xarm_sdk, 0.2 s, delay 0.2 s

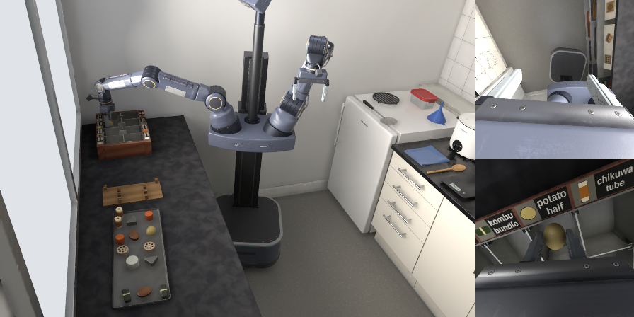R -11 -806 96, 0 1 -100, -100 -5 0, 37. L 428 208 517, 0 0 -100, 0 -100 0, 110. Base. Camera 2004 -88 1248, -83 1 -56, -2 100 5
right.set_servo_cartesian([-10.6, -805.7, 95.7, 179.9, 0.3, -87.3])
right.set_gripper_position(285)
left.set_servo_cartesian([427.6, 207.7, 517.2, -180.0, 0.1, 0.0])
left.set_gripper_position(850)
base.move(0.0, 0.0, 0.0)

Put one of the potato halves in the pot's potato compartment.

right.set_servo_cartesian([-9.0, -810.5, 45.5, 180.0, 0.3, -87.3])
right.set_gripper_position(274)
left.set_servo_cartesian([427.6, 207.9, 517.2, -180.0, 0.1, 0.0])
base.move(0.2, 0.0, 0.0)
